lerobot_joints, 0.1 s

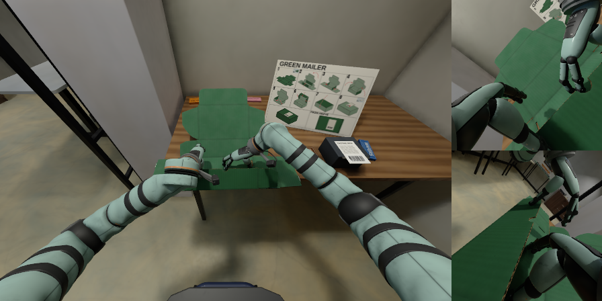R joints 60 31 -35 83 102 -89 -15, 553 -48 793, 1 2 -100, 9 100 2, 81, tips 13 -8 103, 18 88 105, 3 90 105. L joints 48 31 -39 121 39 -112 93, 540 87 847, 30 0 -95, -95 2 -30, 81, tips 13 12 103, 18 -89 104, 4 -89 105. Torso joints 166. Base. Head 0 34. Camera 198 -1 1279, 68 0 -73, 0 -100 0
{"right_j1.pos": 60.4, "right_j2.pos": 31.0, "right_j3.pos": -35.1, "right_j4.pos": 83.1, "right_j5.pos": 102.0, "right_j6.pos": -89.0, "right_j7.pos": -14.8, "right_grip.pos": 100, "right_thumb_x.pos": 13.4, "right_thumb_y.pos": -7.6, "right_thumb_z.pos": 103.0, "right_index_x.pos": 17.8, "right_index_y.pos": 87.7, "right_index_z.pos": 104.7, "right_middle_x.pos": 3.4, "right_middle_y.pos": 90.3, "right_middle_z.pos": 104.9, "left_j1.pos": 48.4, "left_j2.pos": 30.7, "left_j3.pos": -39.0, "left_j4.pos": 120.7, "left_j5.pos": 39.4, "left_j6.pos": -112.1, "left_j7.pos": 93.0, "left_grip.pos": 100, "left_thumb_x.pos": 12.7, "left_thumb_y.pos": 11.7, "left_thumb_z.pos": 102.8, "left_index_x.pos": 17.8, "left_index_y.pos": -88.9, "left_index_z.pos": 104.3, "left_middle_x.pos": 3.6, "left_middle_y.pos": -89.4, "left_middle_z.pos": 105.2, "t1.pos": 165.9, "forward.pos": 0.0, "left.pos": 0.0, "turn_left.pos": 0.0, "pan.pos": -0.1, "tilt.pos": 34.1}

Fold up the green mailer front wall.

{"right_j1.pos": 60.6, "right_j2.pos": 30.7, "right_j3.pos": -35.8, "right_j4.pos": 82.4, "right_j5.pos": 102.0, "right_j6.pos": -89.7, "right_j7.pos": -14.9, "right_grip.pos": 85, "right_thumb_x.pos": 13.7, "right_thumb_y.pos": -5.2, "right_thumb_z.pos": 103.4, "right_index_x.pos": 17.8, "right_index_y.pos": 89.0, "right_index_z.pos": 104.6, "right_middle_x.pos": 6.4, "right_middle_y.pos": 84.3, "right_middle_z.pos": 106.9, "left_j1.pos": 49.5, "left_j2.pos": 31.0, "left_j3.pos": -37.6, "left_j4.pos": 119.4, "left_j5.pos": 45.1, "left_j6.pos": -112.3, "left_j7.pos": 90.9, "left_grip.pos": 89, "left_thumb_x.pos": 13.5, "left_thumb_y.pos": 4.3, "left_thumb_z.pos": 104.8, "left_index_x.pos": 17.7, "left_index_y.pos": -89.1, "left_index_z.pos": 104.5, "left_middle_x.pos": 3.6, "left_middle_y.pos": -89.5, "left_middle_z.pos": 105.2, "t1.pos": 165.0, "forward.pos": 0.0, "left.pos": -0.1, "turn_left.pos": 0.0, "pan.pos": -0.1, "tilt.pos": 34.1}
